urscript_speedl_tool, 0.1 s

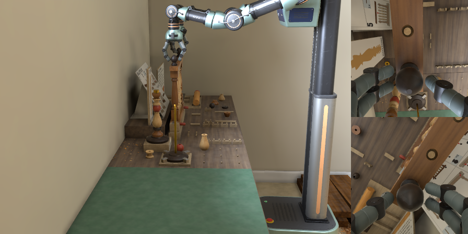R 18 260 2508, 0 100 0, -85 0 -52, 41, tips 0 -29 145, 12 28 146, -12 28 147. L -10 262 2134, 0 100 0, 99 0 -17, 41, tips 0 30 145, 12 -28 147, -12 -28 147. Base. Camera 681, 0 26 96, 100 1 0

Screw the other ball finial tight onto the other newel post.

speedl(in_tool([0.000, 0.000, 0.000, -0.01, 0.01, -1.98]), a=5) # right
rq_move(173) # right
set_thumb([0.000, 0.000, 0.000]) # right
set_index([0.000, 0.000, 0.000]) # right
set_middle([0.000, 0.000, 0.000]) # right
speedl(in_tool([0.000, 0.000, 0.000, -0.01, -0.03, -1.65]), a=5) # left
rq_move(172) # left
set_thumb([0.000, 0.000, 0.000]) # left
set_index([0.000, 0.000, 0.000]) # left
set_middle([0.000, 0.000, 0.000]) # left
set_base([0.000, 0.000, 0.00])
